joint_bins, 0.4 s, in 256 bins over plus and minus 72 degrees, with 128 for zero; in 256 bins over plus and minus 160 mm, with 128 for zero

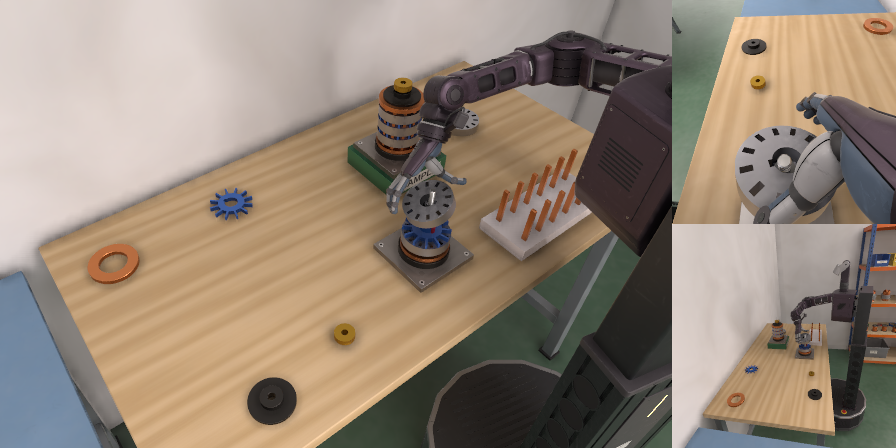R joints 78 -7 -94 86 105 -59 18, 275 234 161, -60 -16 -78, 11 95 -28, 81, tips 13 -31 89, 18 110 90, 4 111 91, -11 111 87, -25 103 72. Torso joints 712. Base. Camera -363 691 891, 64 -26 -72, -38 -92 0

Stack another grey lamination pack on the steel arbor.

127 128 127 128 127 129 127 255 128 128 128 128 128 128 128 128 128 128 128 128 128 128 128 128 128 128 128
